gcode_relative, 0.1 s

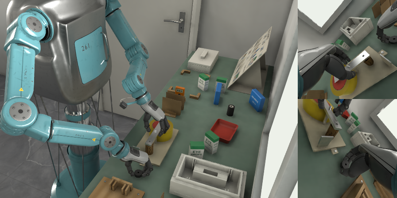R 447 -250 18, 0 0 -100, 87 49 0, 27, tips 15 26 124, 24 68 125, 6 68 125. L 441 -71 82, 0 0 -100, -100 1 0, 36, tips 15 -20 124, 21 -72 125, 4 -72 125. Base. Camera 759 -917 846, -32 77 -56, 92 39 2

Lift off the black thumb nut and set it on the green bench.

T1 G91 G1 X0.5 Y0.1 Z3.3 A0.0 B0.0 C0.0 S38.0
T1 M100 (thumb) 0.0 -6.9 -0.1
T1 M100 (index) 0.0 5.4 0.1
T1 M100 (middle) 0.0 7.0 0.0
T2 G91 G1 X0.3 Y0.0 Z-1.0 A0.0 B0.3 C-0.5 S29.8
T2 M100 (thumb) 0.1 -1.1 0.0
T2 M100 (index) 0.0 1.7 0.0
T2 M100 (middle) 0.0 2.9 0.0
